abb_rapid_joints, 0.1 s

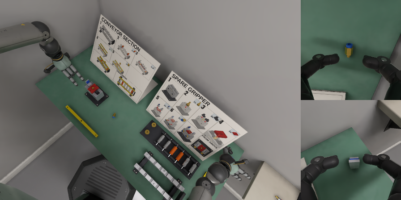R joints -9 22 13 87 15 -40 120, 521 -611 63, 56 -57 -60, -71 -70 0, 37, tips 0 -28 129, 23 101 130, 0 26 130, -23 101 130. L joints 66 42 -93 53 -64 -3 -6, 576 424 36, -1 0 -100, 28 96 0, 36, tips 0 28 129, 23 -102 129, 0 -26 131, -23 -102 130. Torso joints 923. Base. Camera 283 -140 888, 38 6 -92, 40 -91 11
T_ROB_R: MoveAbsJ [-8.8,21.6,12.5,87.0,14.8,-39.9,120.4], vmax, fine, tool0;
T_ROB_R: g_MoveTo 36.9;
T_ROB_R: Set_thumb [0.0,-28.3,129.0];
T_ROB_R: Set_index [23.0,101.2,130.5];
T_ROB_R: Set_middle [0.0,26.2,130.4];
T_ROB_R: Set_ring [-23.0,101.2,130.5];
T_ROB_L: MoveAbsJ [65.7,42.4,-92.6,52.7,-64.3,-2.9,-6.1], vmax, fine, tool0;
T_ROB_L: g_MoveTo 35.7;
T_ROB_L: Set_thumb [0.0,27.7,128.8];
T_ROB_L: Set_index [23.0,-102.2,129.3];
T_ROB_L: Set_middle [0.0,-25.7,130.6];
T_ROB_L: Set_ring [-23.0,-102.3,129.6];
Set_torso [922.8];
Set_base [0.0,0.0,0.0];

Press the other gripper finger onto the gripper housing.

T_ROB_R: MoveAbsJ [-9.0,21.2,12.5,85.6,14.9,-38.2,120.5], vmax, fine, tool0;
T_ROB_R: Set_thumb [0.0,-28.6,128.6];
T_ROB_R: Set_index [23.0,103.2,129.2];
T_ROB_R: Set_middle [0.0,26.5,130.5];
T_ROB_R: Set_ring [-23.0,103.2,129.2];
T_ROB_L: MoveAbsJ [65.7,42.4,-92.5,52.8,-64.3,-3.0,-6.0], vmax, fine, tool0;
T_ROB_L: g_MoveTo 35.4;
T_ROB_L: Set_thumb [0.0,27.3,128.5];
T_ROB_L: Set_index [23.0,-101.5,130.0];
T_ROB_L: Set_middle [0.0,-25.8,130.5];
T_ROB_L: Set_ring [-23.0,-101.7,129.4];
